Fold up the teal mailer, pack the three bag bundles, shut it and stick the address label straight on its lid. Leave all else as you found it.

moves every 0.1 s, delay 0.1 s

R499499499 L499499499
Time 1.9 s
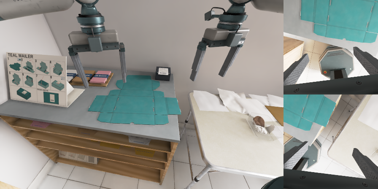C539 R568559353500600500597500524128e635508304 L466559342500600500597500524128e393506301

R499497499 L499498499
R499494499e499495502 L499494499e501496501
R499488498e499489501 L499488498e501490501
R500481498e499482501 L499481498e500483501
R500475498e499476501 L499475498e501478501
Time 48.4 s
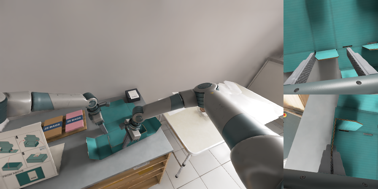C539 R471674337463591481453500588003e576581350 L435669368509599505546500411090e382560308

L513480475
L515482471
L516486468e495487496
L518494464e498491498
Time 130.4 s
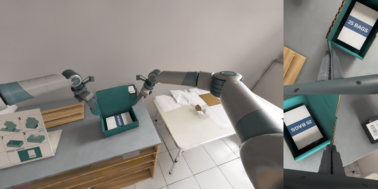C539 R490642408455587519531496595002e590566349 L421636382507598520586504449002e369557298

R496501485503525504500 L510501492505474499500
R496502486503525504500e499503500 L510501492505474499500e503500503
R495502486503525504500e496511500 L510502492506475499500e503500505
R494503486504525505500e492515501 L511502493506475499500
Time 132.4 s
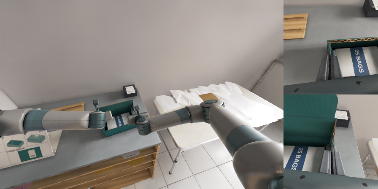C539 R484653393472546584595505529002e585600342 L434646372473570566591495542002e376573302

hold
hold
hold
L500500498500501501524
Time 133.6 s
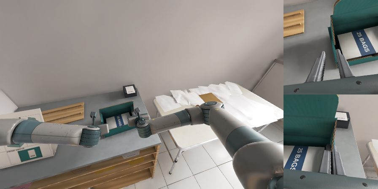C539 R484653392471544585595505529002e585601341 L432653358479572566596504526030e370575297

L478479494487523507506e473450478
L485470503488523507500e481445485
L490464508488522507503e490442490
L494459513488522507500
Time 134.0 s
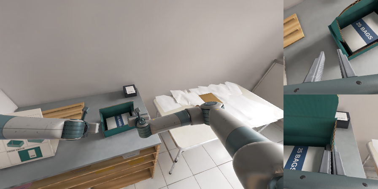C539 R484654392471544585595505529002e585602341 L425647357489579560599513500039e360561289

L495457514487522507503
L496456515487523507500
L496456515488523507504
L497455516488523507500
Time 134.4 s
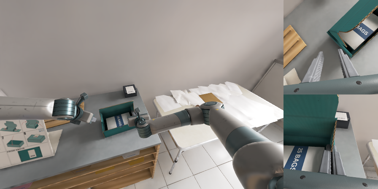C539 R484653392471544585595505529002e585601341 L423634362496586551595519474046e359543287

L497456516488523507503
L497456516488523507500
L500458516488523507507e518467507
L511464517488523507500e526474517
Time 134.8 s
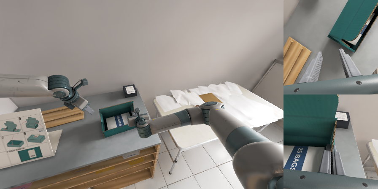C539 R484653392471544585595505529002e585601341 L422621367501592540584521449056e362529286

L525472518488523507508e535482528
L543483520488523507500e547492541
L555491522488523507508e557498548
L563496523488523507500
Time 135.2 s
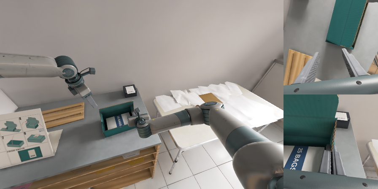C539 R484654392471544585595505529002e585601341 L429612373502596527567519428072e372522293

L566498524488523507508
L567499523488523507500
L563499521489521506500e574516543
L546499514493515505500
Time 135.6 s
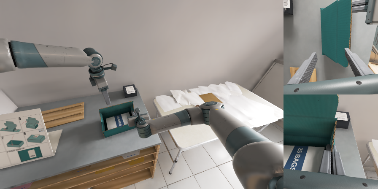C539 R484653392471544585595505529002e585601341 L449612381499599513545512412080e392523308

L527499508
L510499502499504501500
hold
hold
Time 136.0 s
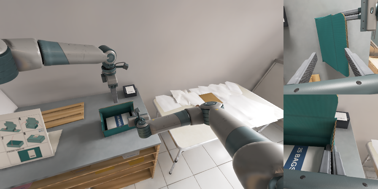C539 R484654392472544585596505529002e585601341 L458612384497600508536509407080e405526315

hold
L500510498
L501521497
L502526492
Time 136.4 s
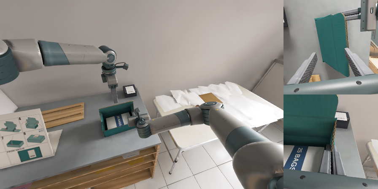C539 R484654392472544585596505529002e585602341 L458613384497600508535509407080e405526315

L504524487
L504523486e499508502
L504525487
L502526491
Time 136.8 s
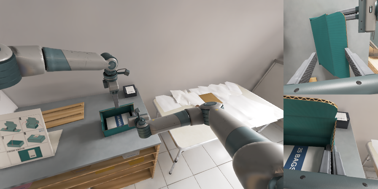C539 R484654393472544585596505529002e585602341 L460620380497600507535507407080e405529316

L501526494
L500526498
L499524500
L498523503
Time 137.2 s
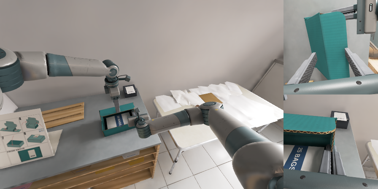C539 R484654393472544586596504529002e584602341 L460628378498600507535507407081e404532317

L497521505502499501496
L497520506
L497519506502499500486
L497516506
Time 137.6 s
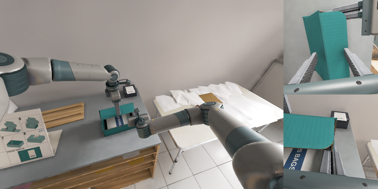C539 R484654393473544586596504529002e584602341 L460635379497600507535507407067e405537318

L497514506502500500484e504510503
L498512504503500501500
L499512502504500502500
L499511500
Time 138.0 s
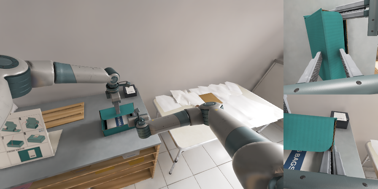C539 R484654393473543586596504528002e584602341 L459638381497600509535510407051e405539318

hold
hold
hold
hold
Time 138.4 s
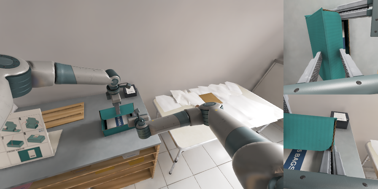C539 R484654393473543586596504528002e584602341 L459639382495599512535513407051e406539318

hold
R499497501499499500524 L499504500500501500500
R500497502500499499500 L498505502
R505498488e504498500 L498504504500502500500
R513498473500500499500e510502496 L497505505500502500500
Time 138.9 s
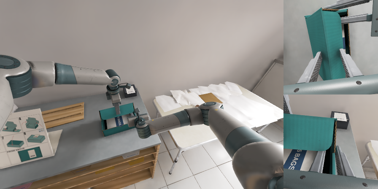C539 R484654393472543586596504529026e584602341 L459639382496599512535513407052e406539319

R528498471e525499492 L497504505
R543498481e539494489
R542498493
L499500500
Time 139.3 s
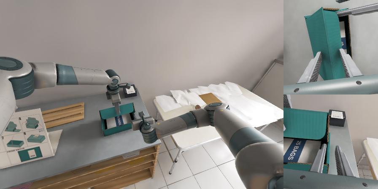C539 R493653386473544586596503529026e591601339 L459640384496599512533512406051e407540319

R513499500
hold
hold
hold
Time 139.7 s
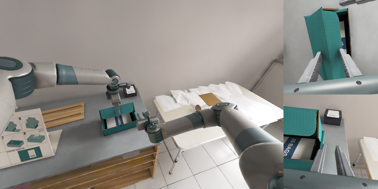C539 R498653386473544586596503529026e597600337 L459640384496599512533513406051e406540319

R499499499 L499499499500500500500
hold
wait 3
R515498502 L499500500501500500500
R527497506500499499500 L499502500503500501500
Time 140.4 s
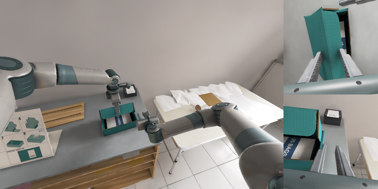C539 R498653386473544586596503529026e597600337 L459640384496599511533512406051e406540319

R526495512503496494500e524483496 L500507496508500503500
R514493517505492488503 L502513491515500506500
R502491520507490483500 L503519487520500507500
R495490522508489480500 L503523485522501508500e503500501
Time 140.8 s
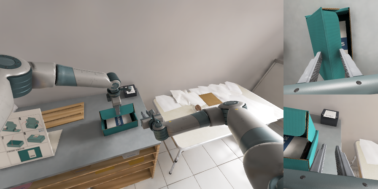C539 R505651390472543586594496533029e603596336 L459642383492597521533522408051e406539319

R493489522509488479500 L503525486523501508500e502515503
R493489522509488479500 L503525487523501508500e502529505
R493489523509488479500 L503523489521500507500e505533506
R493489523509488479500 L503521492519500506500
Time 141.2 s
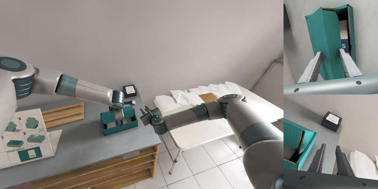C539 R503649397470541586586472543029e602589340 L460649379484588544529547417052e407540319

R493490523509488479503 L502518494516500505500
R493490522509488479500e488475512 L502515495512501504500e505529502
R492491522508488479500 L502510495502501501503
R492491522509488480500 L502504494492500497507
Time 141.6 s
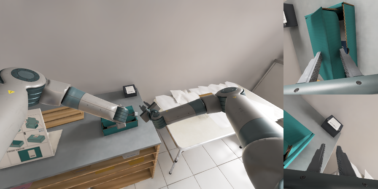C539 R501646405468540586570449550032e599582343 L460655377479579558526562426052e409550321

R491493522509488480500 L502499494485500494500
R491494522509488479500 L501498493481500493503
R489495523509488479500e482479511 L502497493479500492500
R488496526509488479500e477478512 L502498493479500492500
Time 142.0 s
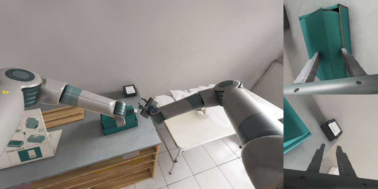C539 R498644412465539585550431552032e595575346 L461655376483587546529549418062e406549320

R486499528508488479500 L502500492479500492500
R485501529508488479500 L503503492479500492500
R484503529508488479500e474490509 L503509492483500493500
R482504530509488479500e475499507 L502515493487500495503
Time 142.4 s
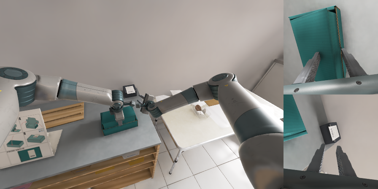C539 R494644421463539584526417550032e588569350 L462655374491596525532527409062e404548319

R481507532509488480500e471502507 L502518494491500497500
R480508533509488480500e470506506 L501519495493500498500
R481510532509488479500e470507505 L501516497
R482512532508488480500 L500512497
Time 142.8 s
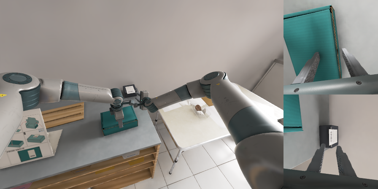C539 R489647431461539583501410543032e581568352 L463660372495599515533516407065e404553319

R482517537506491485500 L500507498
R482521541 L500500498
R486518532502498496500 L500485498
L500470498500499499497e496482498
